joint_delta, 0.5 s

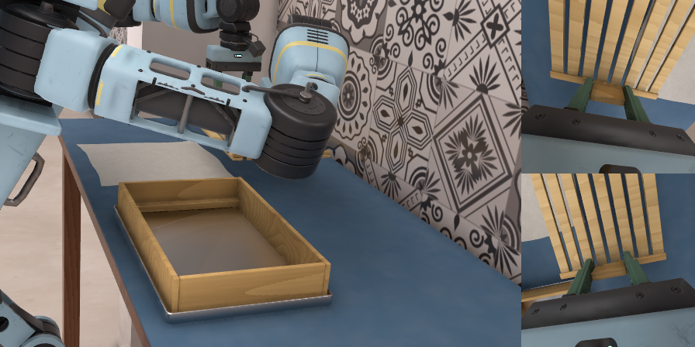R joints 105 26 -68 99 84 -89 -20, 513 -41 107, 2 32 -95, 100 -1 1, 50. L joints 114 49 -79 103 87 -98 -36, 517 253 106, 1 0 -100, -100 0 -1, 50. Torso joints 363. Base. Camera 4 -1158 453, 37 87 -32, 93 -36 9

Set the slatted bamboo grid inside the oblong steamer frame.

R449715546677561502462490 L511376477586515504713490 B500500500
